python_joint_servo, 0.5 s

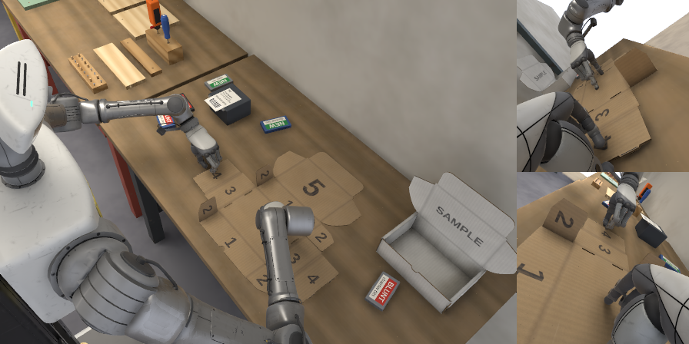R joints 32 35 -52 103 59 -56 -21, 556 -68 16, 0 2 -100, 25 97 2, 67, tips 9 -8 133, 16 105 136, 7 47 80, -11 43 71. L joints 19 47 -29 96 94 -61 -64, 545 245 15, 4 -24 -97, -15 96 -24, 10, tips 17 -32 122, 18 -70 123, 7 -47 80, -11 -44 71. Torso joints 794. Base. Camera 61 -603 1176, 41 49 -77, 79 -61 3
right.servo_j([0.557, 0.612, -0.910, 1.794, 1.033, -0.985, -0.363])
right.gripper.move(0.067)
right.move_thumb(0.009, -0.008, 0.133)
right.move_index(0.016, 0.105, 0.136)
right.move_middle(0.007, 0.047, 0.080)
right.move_ring(-0.011, 0.043, 0.071)
left.servo_j([0.325, 0.813, -0.501, 1.673, 1.641, -1.067, -1.117])
left.gripper.move(0.010)
left.move_thumb(0.017, -0.032, 0.122)
left.move_index(0.018, -0.070, 0.123)
left.move_middle(0.007, -0.047, 0.080)
left.move_ring(-0.011, -0.044, 0.071)
torso.move(0.794)
base.move(0.000, 0.000, 0.000)

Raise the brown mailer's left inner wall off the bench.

right.servo_j([0.555, 0.603, -0.916, 1.764, 1.037, -0.971, -0.384])
right.gripper.move(0.053)
right.move_thumb(0.010, -0.002, 0.134)
right.move_index(0.016, 0.107, 0.135)
left.servo_j([0.330, 0.809, -0.503, 1.663, 1.643, -1.070, -1.120])
left.move_ring(-0.011, -0.044, 0.072)
